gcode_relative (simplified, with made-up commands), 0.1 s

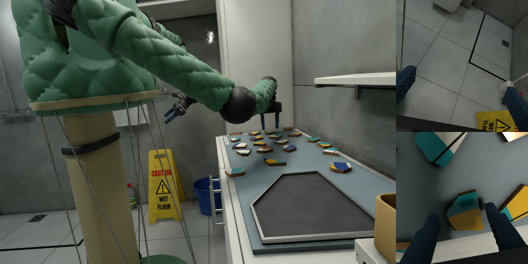R 639 340 50, 0 0 -100, -99 -13 0, 57. L 64 432 123, -82 -14 -55, -29 94 20, 110. Camera 515 -878 305, -20 96 -20, 98 18 -11

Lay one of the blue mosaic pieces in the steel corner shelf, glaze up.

T1 G91 G1 X-0.4 Y0.4 Z-1.9
T2 G91 G1 X-0.1 Y0.3 Z-0.2
